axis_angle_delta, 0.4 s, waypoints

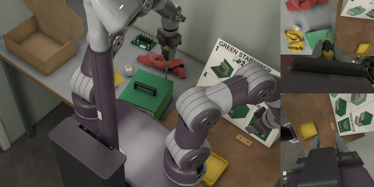R 429 -250 1099, 27 42 -87, 96 -19 21, 54. L 519 208 1102, 1 0 -100, -16 -99 -1, 33. Base. Camera -528 -502 2313, 50 41 -76, 63 -77 0

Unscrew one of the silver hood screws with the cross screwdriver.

right position: -0.1 0.1 0.1; rotation: -0.12 0.41 0.90 0.9
left position: -0.3 0.3 0.8; rotation: 0.01 -0.01 -1.00 39.7; gripper: 0.0
base: 0.0 0.0 0.0
